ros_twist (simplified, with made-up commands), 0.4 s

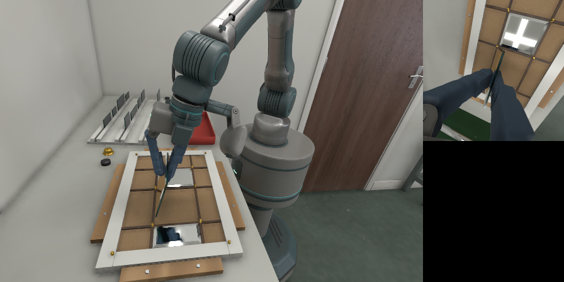R 458 413 108, 26 0 -97, -97 -1 -26, 4. Base. Camera 440 808 405, -17 -86 -48, -99 15 8

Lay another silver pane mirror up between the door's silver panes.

twist: {linear: {x: 0.001, y: -0.003, z: -0.003}, angular: {x: 0.00, y: 0.00, z: 0.00}}
gripper: {position: 0.000}
cmd_vel: {linear: {x: 0.000, y: 0.000}, angular: {z: 0.000}}
